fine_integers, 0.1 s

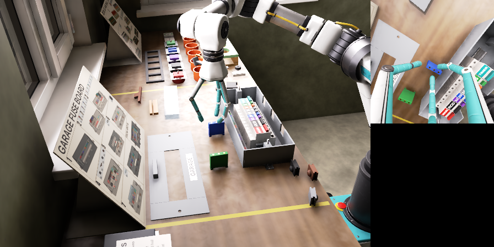R 599 -89 72, 0 0 -100, -100 -4 0, 44, tips 0 -40 200, 19 12 200, -19 11 200. Base. Camera 758 809 666, -6 -83 -56, -99 11 -6
59873,-8944,7248,22679,-21738,68,4354,0,-3982,19978,1906,1151,19980,-1934,1138,19989,0,0,0

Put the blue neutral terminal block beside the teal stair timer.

59886,-8895,6879,22625,-21796,56,4345,0,-3918,19978,1892,1154,19986,-1982,1134,19994,-6,-5,0
